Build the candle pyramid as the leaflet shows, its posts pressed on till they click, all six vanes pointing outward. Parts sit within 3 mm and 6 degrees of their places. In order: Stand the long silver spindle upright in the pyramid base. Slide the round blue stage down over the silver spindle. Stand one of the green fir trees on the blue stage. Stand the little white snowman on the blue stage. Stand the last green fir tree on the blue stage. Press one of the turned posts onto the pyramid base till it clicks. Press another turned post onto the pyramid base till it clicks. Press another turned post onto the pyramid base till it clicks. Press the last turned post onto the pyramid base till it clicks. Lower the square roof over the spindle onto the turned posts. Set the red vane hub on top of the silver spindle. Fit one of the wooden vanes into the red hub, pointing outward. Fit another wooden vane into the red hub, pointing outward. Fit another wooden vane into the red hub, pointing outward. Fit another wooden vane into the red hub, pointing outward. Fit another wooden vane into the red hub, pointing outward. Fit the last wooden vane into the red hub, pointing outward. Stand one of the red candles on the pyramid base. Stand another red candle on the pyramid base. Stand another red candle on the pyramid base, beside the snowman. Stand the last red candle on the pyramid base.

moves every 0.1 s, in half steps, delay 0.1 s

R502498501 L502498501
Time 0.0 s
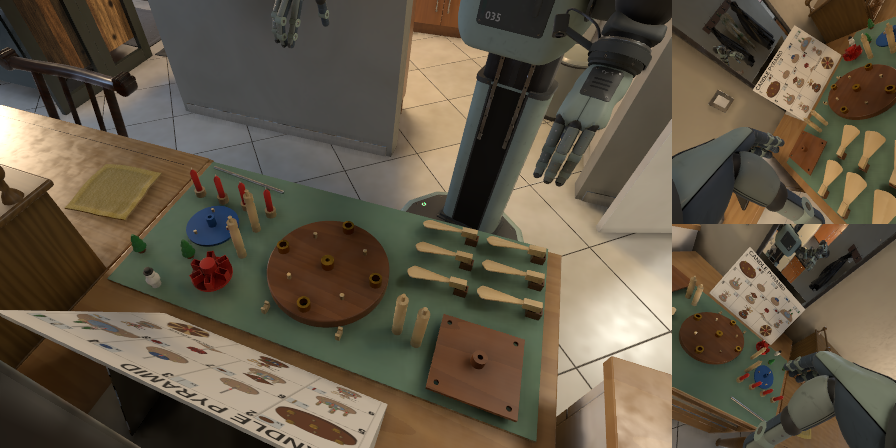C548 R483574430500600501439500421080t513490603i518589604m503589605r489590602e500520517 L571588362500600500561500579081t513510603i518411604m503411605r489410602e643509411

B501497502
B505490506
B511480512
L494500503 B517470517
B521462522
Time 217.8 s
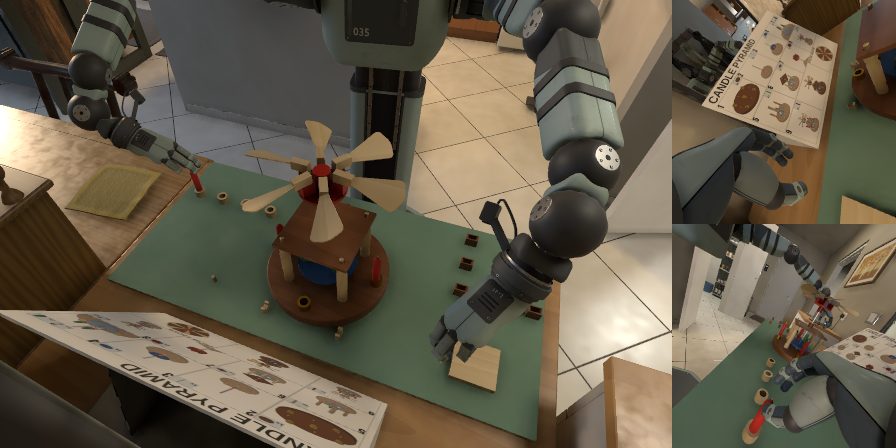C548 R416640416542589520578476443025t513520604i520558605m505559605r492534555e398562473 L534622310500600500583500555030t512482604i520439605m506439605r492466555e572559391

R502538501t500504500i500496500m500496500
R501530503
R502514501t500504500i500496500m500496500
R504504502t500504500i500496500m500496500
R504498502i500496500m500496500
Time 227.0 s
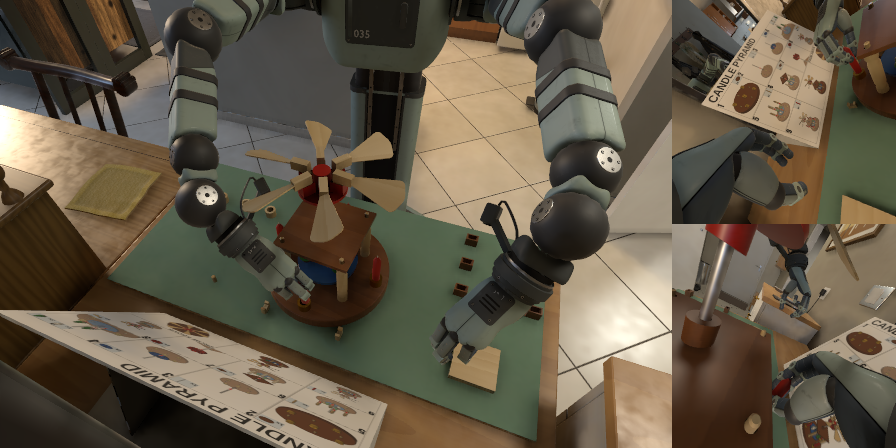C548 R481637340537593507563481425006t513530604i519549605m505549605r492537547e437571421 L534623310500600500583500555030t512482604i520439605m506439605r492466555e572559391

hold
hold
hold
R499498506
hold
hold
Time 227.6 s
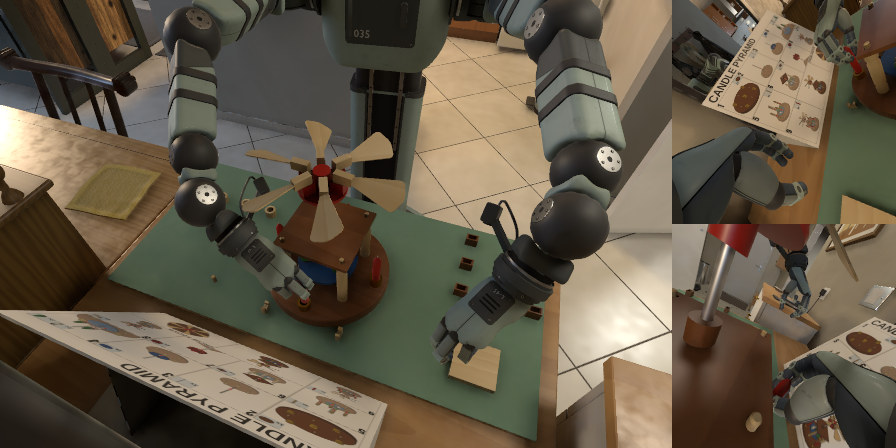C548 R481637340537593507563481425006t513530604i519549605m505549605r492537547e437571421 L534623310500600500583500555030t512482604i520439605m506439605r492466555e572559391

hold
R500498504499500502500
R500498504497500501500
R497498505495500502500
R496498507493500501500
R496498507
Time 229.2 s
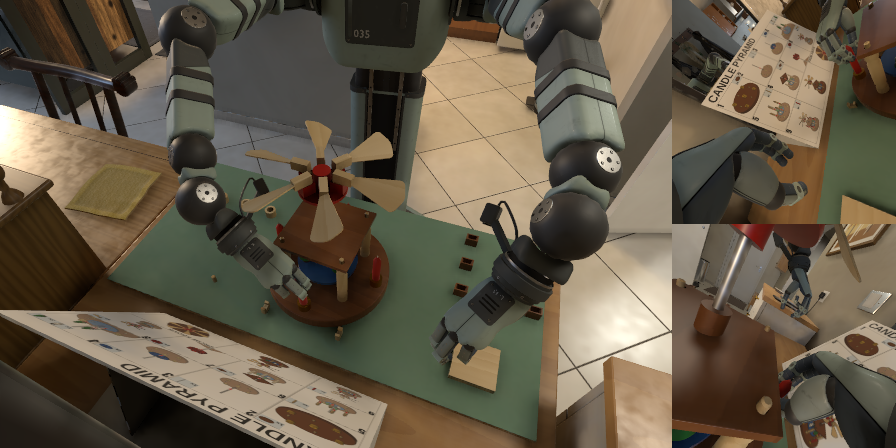C548 R480638340536593503564478426006t512530604i519549605m505549605r492537547e435571422 L534623310500600500583500555030t512482604i520439605m506439605r492466555e572559391

Ri500496498
hold
R501498503502500501500
R503498504501500503500
R504498502500500504500
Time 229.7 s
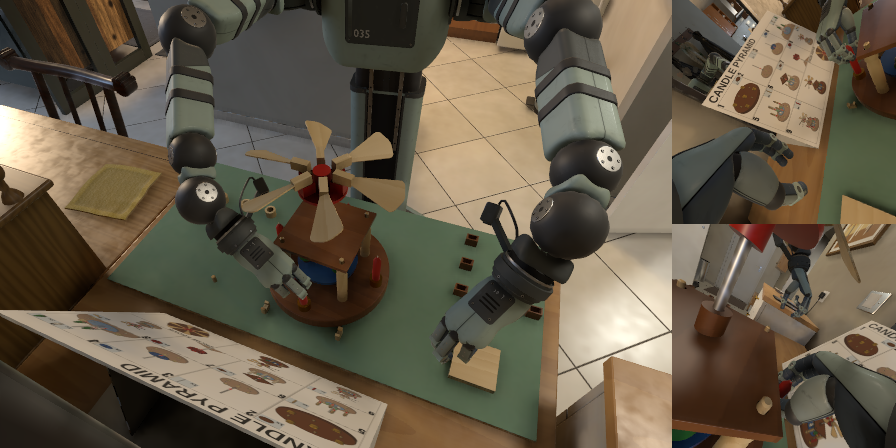C548 R480638341535593503564479426006t511530604i520548604m505549605r492537547e435570422 L534623310500600500583500555030t512482604i520439605m506439605r492466555e572559391

R504500502500500504500
R501500503501500503500t501513495i499497499
R501504503501500503500
R501506503
R500508504
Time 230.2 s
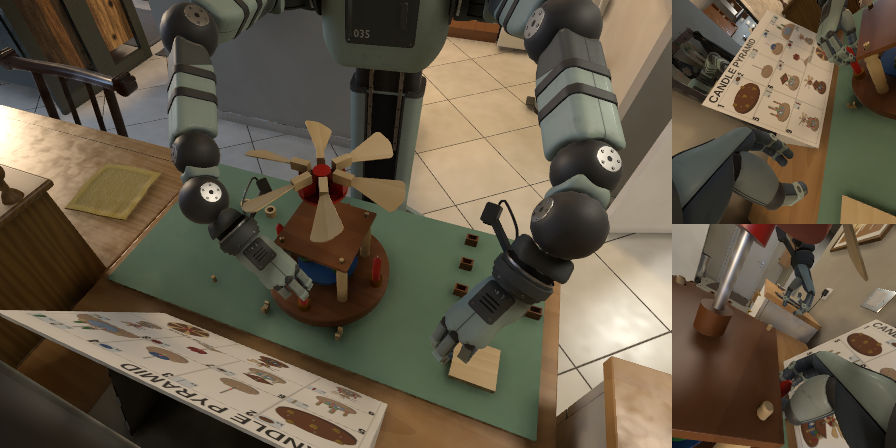C548 R480639340532595504564481426006t512530604i520549604m505549605r492537547e436570421 L534622310500600500583500555030t512482604i520439605m506439605r492466555e572559391

R500508504
R501508503
R501508503
R500508504
hold
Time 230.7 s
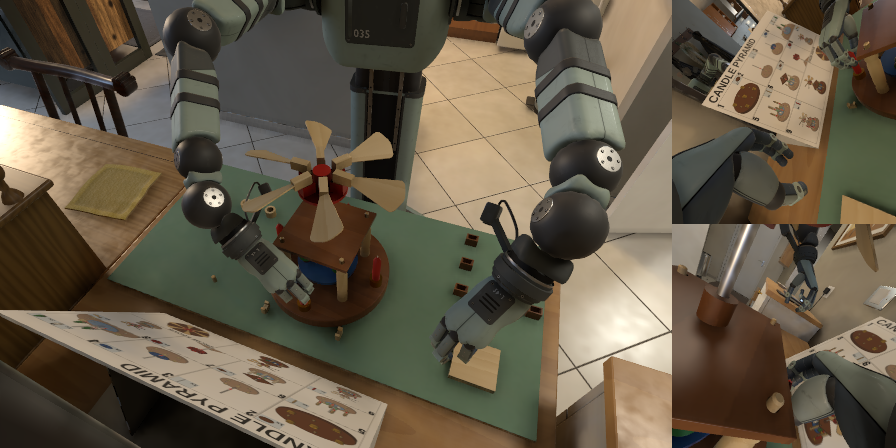C548 R480641340532595504564481426006t512530604i520549604m505549605r492537547e437572421 L534623310500600500583500555030t512482604i520439605m506439605r492466555e572559391

hold
Rt500508498i499498499m500495498
R501500503t500501500i500499500m500499500
Rt500499500i500501500m500501500
hold
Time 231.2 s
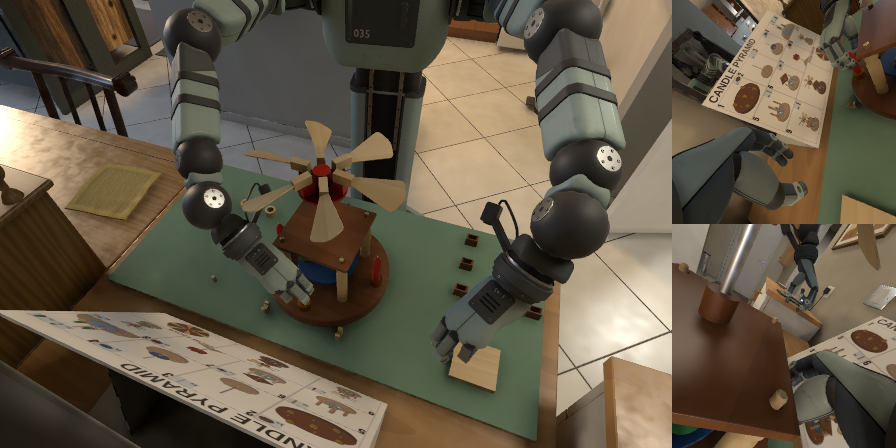C548 R480641340532595504564481426008t512529604i520549605m505550605r492537547e437572421 L534622310500600500583500555030t512482604i520439605m506439605r492466555e572559391

R498500504t500499500i500501500m500501500
Ri500501500m500501500
Rt500496500i500504500m500504500
R499494502t500493500i500507500m500507500r500498503
R494482490t500494500m500506500r500499504
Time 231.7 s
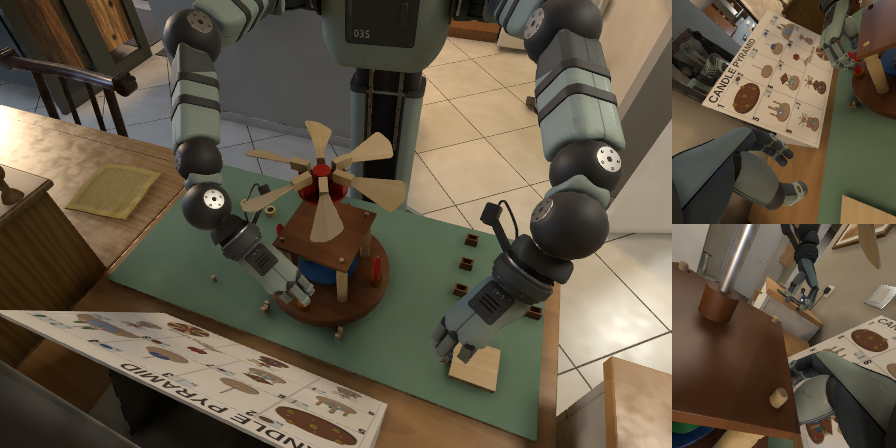C548 R480642340532595504564481426014t512527604i520553605m505553605r492536547e437572421 L534623310500600500583500555030t512482604i520439605m506439605r492466555e572559391

R483468482500502500500t500498500i500502501m500501500r500499504
R455464499500508504500t500497500i500503501m500502500r500499505
R426464524501516512500r500499504
R408468544501520514500t500495500i500504500m500505500r500499504
R406472552501522514500t501498500i500501500m500501500
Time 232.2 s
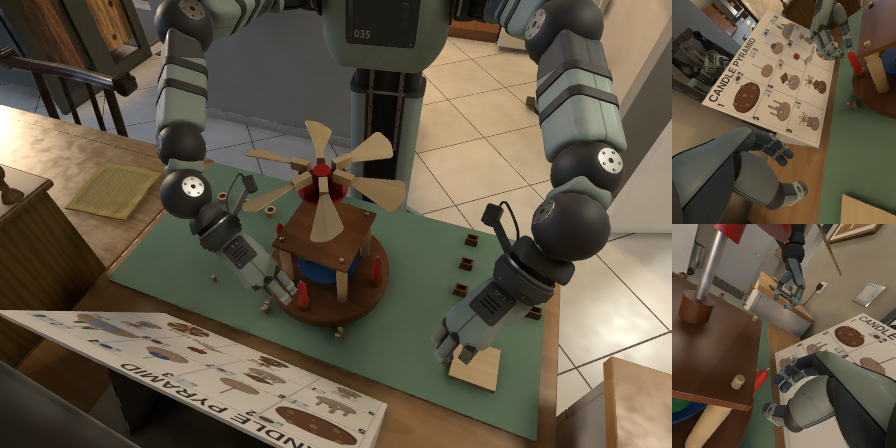C548 R467634341527596502559485421025t512521604i520559606m505559605r492534554e429562427 L534623310500600500583500555030t512482604i520439605m506439605r492466555e573559391

R412476557501522514500t501496500i500503500m500503500
R417476565503522515500t500498500i500501500m500501500e446452562
R427476577503522515500t500495500i500504500m500504500e447456569
R437474587503522515500t500499500i500501500m500501500e452456576
R451476594503520515500t500497500i500503500m500503500e460460578
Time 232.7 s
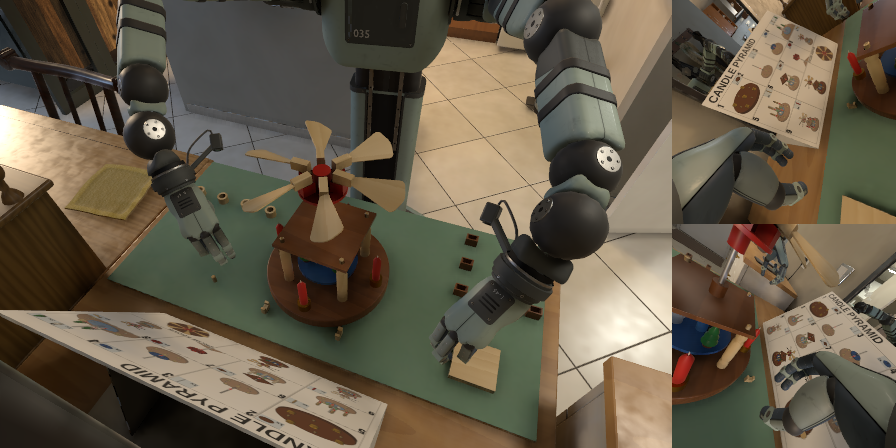C548 R444628359514599499542493409034t513516604i520563605m505563605r492534555e413548446 L534622310500600500583500555030t512482604i520439605m506439605r492466555e572559391

R459478596503520515500t500499500i500501500e464470580
R466480588501518514500t500498500i500502500m500502500
R473482576502516513500
R480488553502512508500m500501500
R488492535502506505500
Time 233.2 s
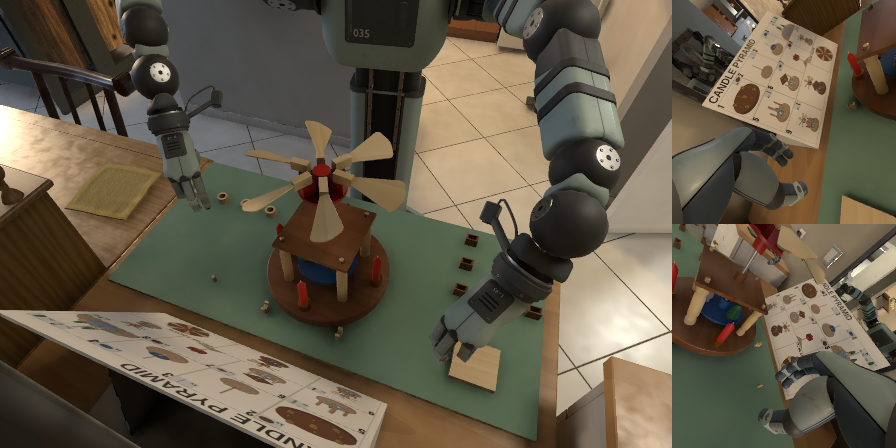C548 R433622382501600499526499403038t512514604i520565606m505565605r492534555e405542466 L534622310500600500583500555030t512482604i520439605m506439605r492466555e572559391

R495496518
R500498504502500501500
R502498501
hold
hold
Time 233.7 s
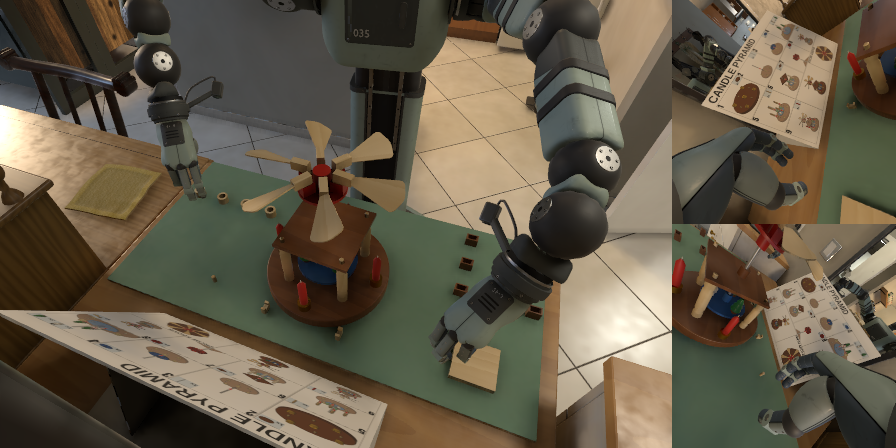C548 R432622385499600500524500403039t512514604i520565605m505566605r492534555e404542468 L534623310500600500583500555030t512482604i520439605m506439605r492466555e572559391

hold
hold
R504496502
hold
R502498501
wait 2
L494484520500494500500t501502500i500498500m500498500
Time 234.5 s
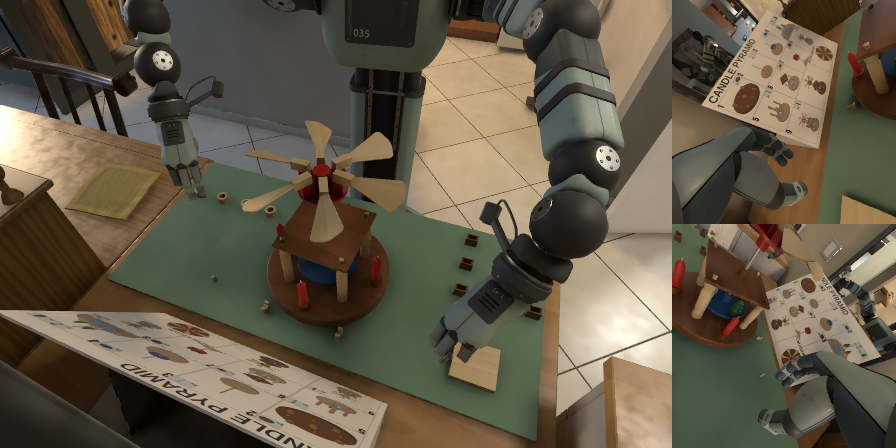C548 R432621384499600500524500403039t512514604i520565605m505566605r492534555e404542468 L534622310500600500583500555030t512482604i520439605m506439605r492466555e572559391

L486468538500488500500
L479446559500480500500t500505500i500495500m500495500
L473434576500474500500t500502500i500499500m500499500
L469428583500472500500t500504500i500496500m500496500
L468430585500472500500t500501500i500499500m500499500
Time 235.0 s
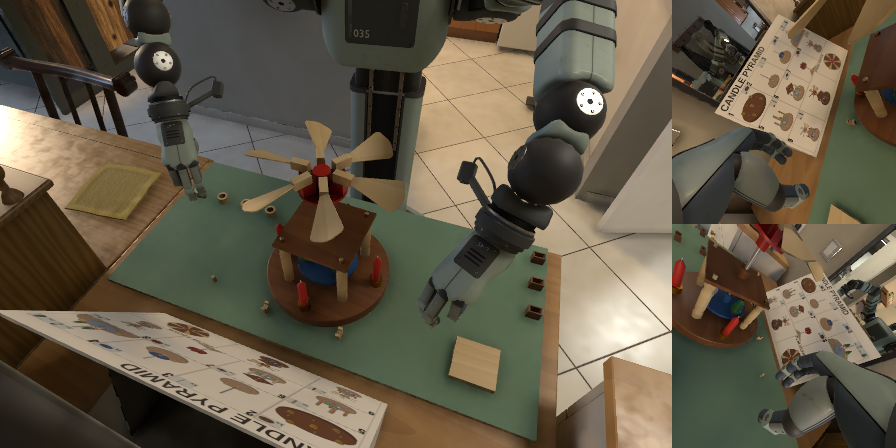C548 R432621385499600500524500403039t512514604i520565605m505566605r492534555e404542468 L529610323500600500573500569037t513485604i520436605m506436605r492466555e571530402

L468428585500472500500t500505500i500496500m500496500e471412575
L469430583500472500500t500501500i500499500m500499500
L467434582502472501500t500504500i500496500m500496500
L464446576502472501500t500506500i500494500m500494500
L465482556500478500500t500510500i500490500m500491500
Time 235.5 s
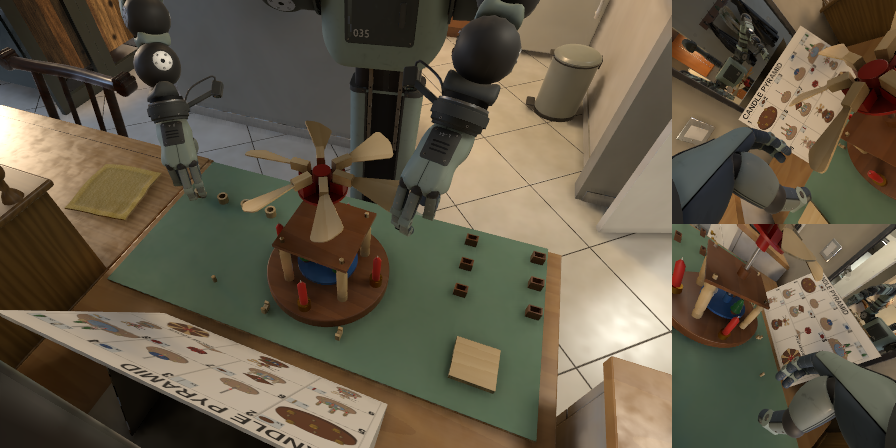C548 R432621385499600500524500403039t512514604i520565605m505566605r492534555e404542468 L519592346499600500551501586045t512489605i520432605m506431605r492466555e563509425

L473520533500486500500m500492500
L486534513
L496530503
L504516502
hold
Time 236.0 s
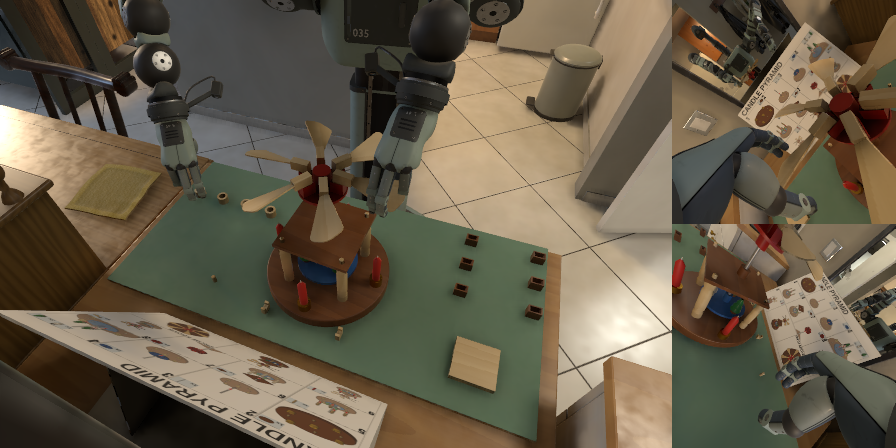C548 R432622384499600500524500403039t512514604i520565605m505566605r492534555e405542468 L514596352500600500544500590063t512498605i520423605m506423605r492466555e559510425

hold
hold
hold
hold
hold
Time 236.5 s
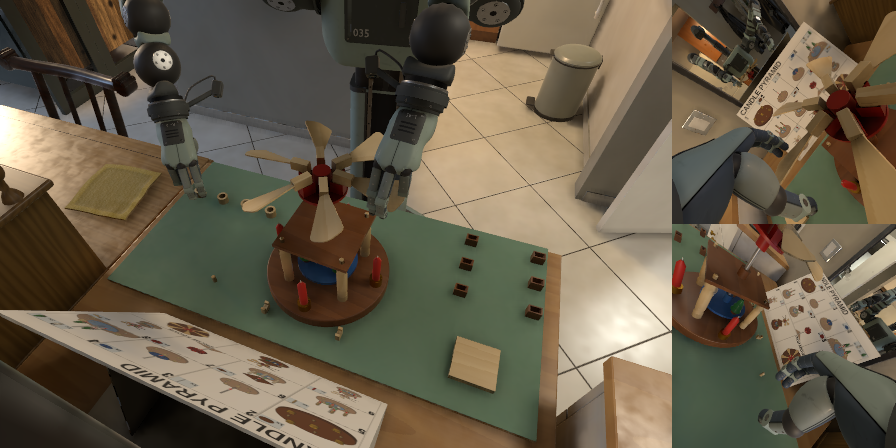C548 R432622385499600500524500403039t512514604i520565605m505566605r492534555e405542468 L514596352500600500544501590063t512498605i520423605m506422605r492466555e559510425

hold
L504498500
L505500498
hold
hold
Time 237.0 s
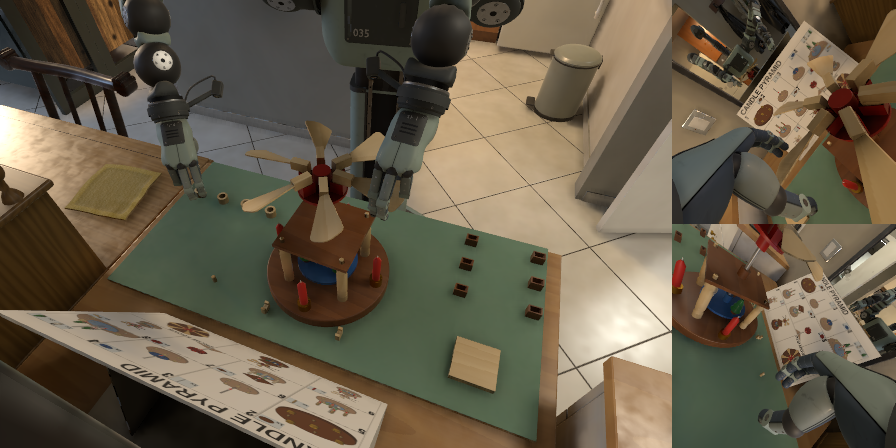C548 R432622384499600500524500403039t512514604i520565605m505566605r492534555e405542468 L514597352500600500544501590063t512498605i520423605m506422605r492466555e559510425

L504498502
hold
L504498505
L505498507
L506498510
L504498509
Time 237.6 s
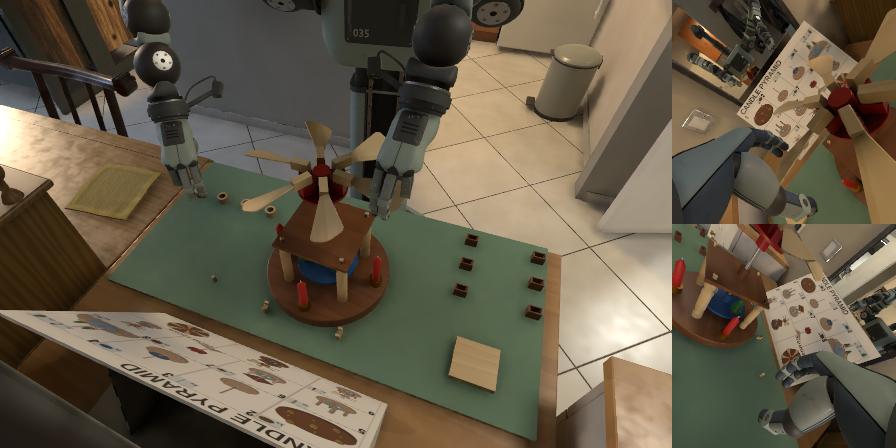C548 R432622384499600500524500403039t512514604i520565605m505566605r492534555e405542468 L515597353500600500544500590063t512498605i520423605m506422605r492466555e559509426

L505498507
L506500506
L504500505
hold
L503498504
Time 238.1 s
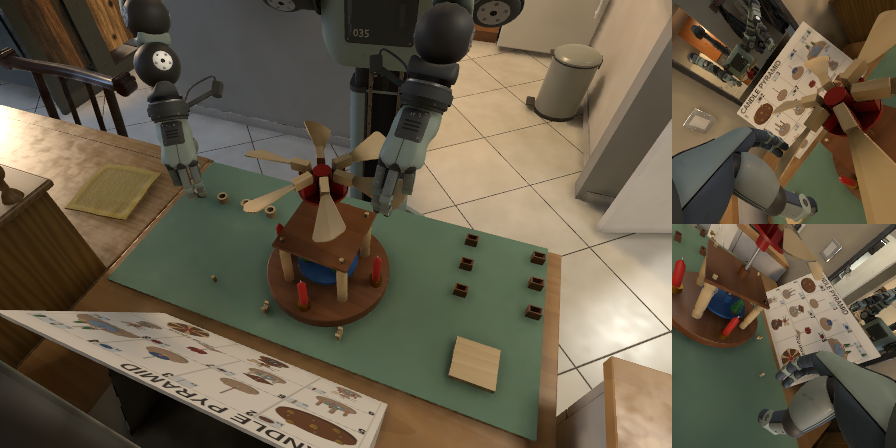C548 R432622384499600500524500403039t512514604i520565605m505566605r492534555e405542468 L515597354499600500544501590064t512498605i520423605m506422605r492466555e560509426

hold
hold
hold
hold
L501500498
L500500496
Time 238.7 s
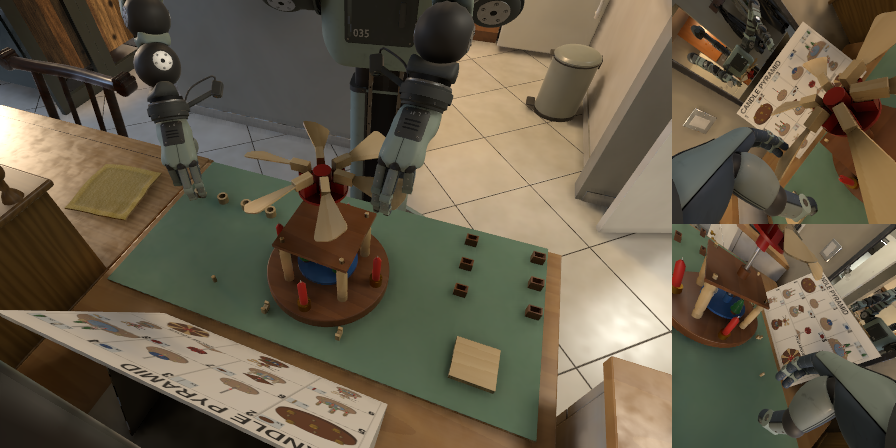C548 R432622384499600500524500403039t512514604i520565605m505566605r492534555e405542468 L515597354499600500544501590064t512498605i520423605m506422605r492466555e560509426

L500498496
L502498496
hold
L502498501500500500500
hold
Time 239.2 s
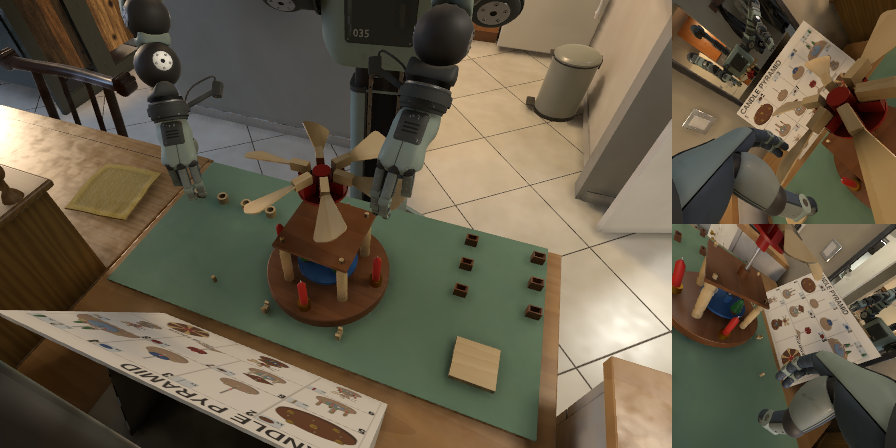C548 R432622384499600500524500403039t512514604i520565605m505566605r492534555e405542468 L515596353500600500544500590064t512498605i520423605m506422605r492466555e559509426

hold
L518488496
L540476490
L564468487500506500500
L585468486500514500500
L598472487500522500500
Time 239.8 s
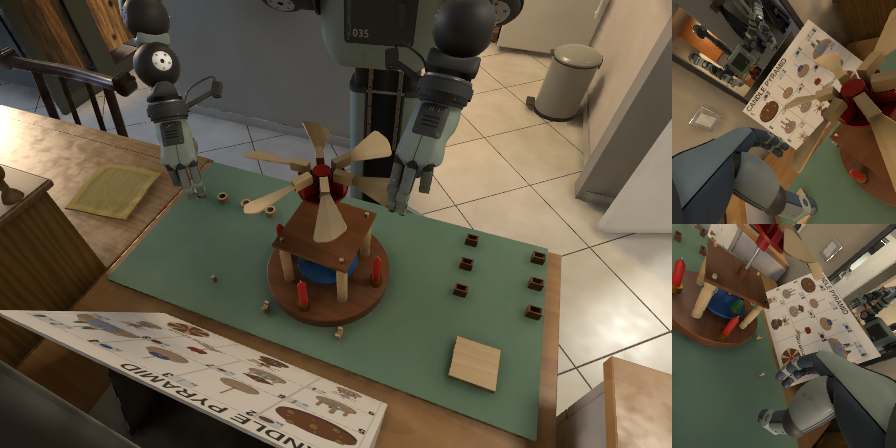C548 R432622384500600500524500403039t512514604i520565605m505566605r492534555e405542468 L524591350500600500547500588064t512498605i520423605m506422605r492466555e569507427

L601478489500526500500
L592482490500524500500
L576484493503520499500
L555488495501514498500
L536492497500508500500
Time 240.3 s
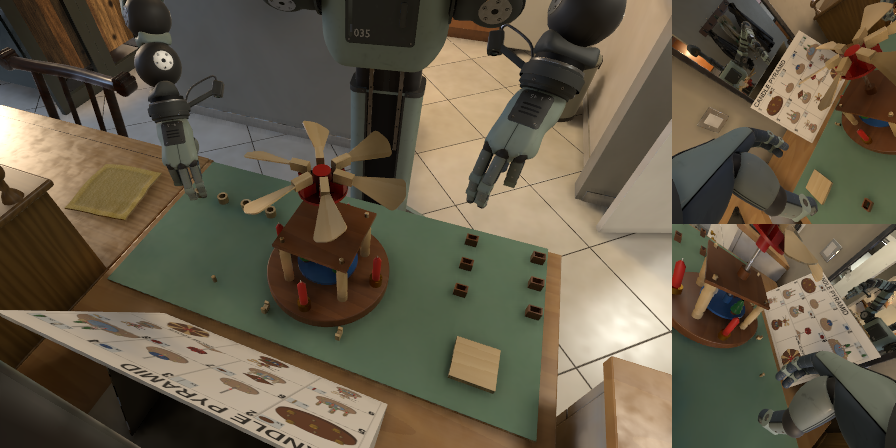C548 R432621384499600500524500403039t512514604i520565605m505566605r492534555e404542468 L548586347500600500564500577064t512499605i520423605m506422605r492466555e586508427

L518494501500504500500
hold
hold
hold
hold
hold
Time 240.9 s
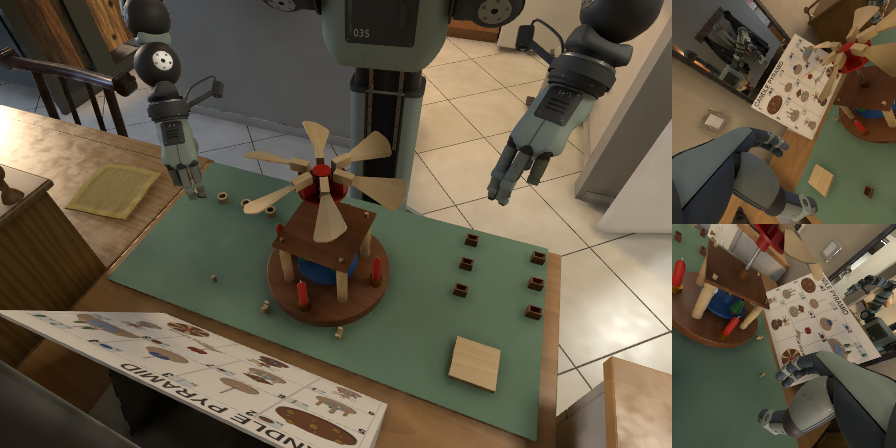C548 R432622384499600500524500403039t512514604i520565605m505566605r492534555e404542468 L551585346500600500566500575064t512499605i520423605m506422605r492466555e587509427

L499500502
hold
hold
hold
hold
hold
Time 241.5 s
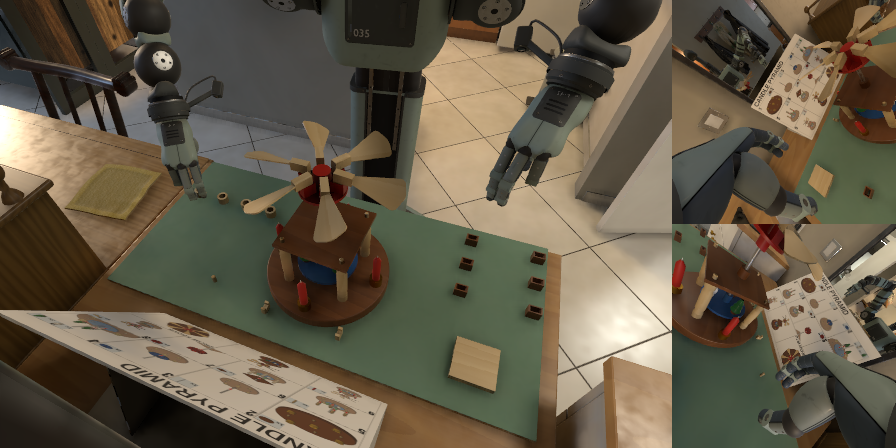C548 R432621384499600500524500403039t512514604i520565605m505566605r492534555e405542468 L551585346500600500566500575064t512499605i520423605m506422605r492466555e587509427

hold
hold
hold
hold
hold
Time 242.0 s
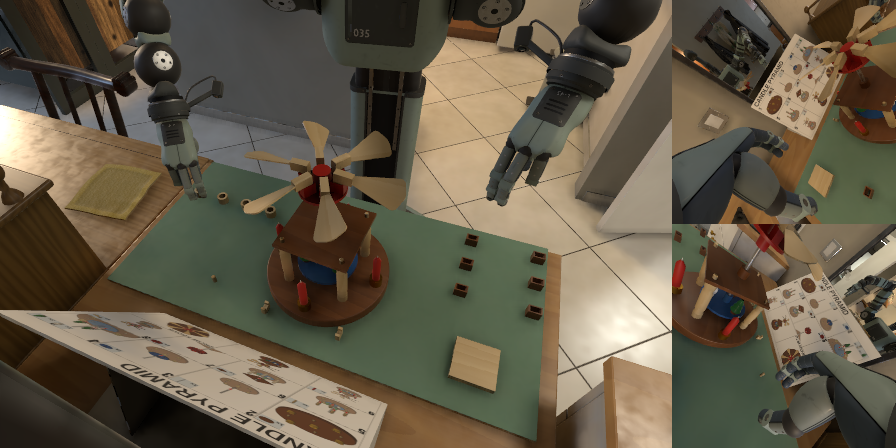C548 R432621384499600500524500403039t512514604i520565605m505566605r492534555e405542468 L551585346500600500566500575064t512499605i520423605m506422605r492466555e587509427

done
